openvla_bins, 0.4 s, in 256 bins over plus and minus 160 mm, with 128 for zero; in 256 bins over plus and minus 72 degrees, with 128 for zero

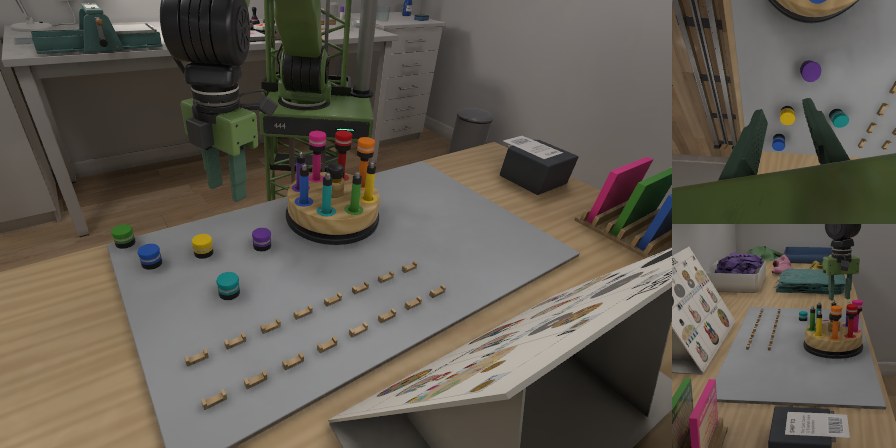R -175 -53 647, -5 81 58, 79 39 -47, 47. Base. Camera 442, 6 -82 -57

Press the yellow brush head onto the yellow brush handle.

98 170 123 128 113 117 123 128 128 128
